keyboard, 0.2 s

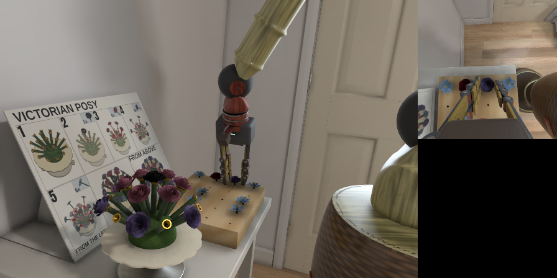R 96 323 865, 11 95 29, 93 0 -36, 34. Base. Camera 390, 2 25 97, 100 -7 0

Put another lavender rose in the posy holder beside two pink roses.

> r5 x2
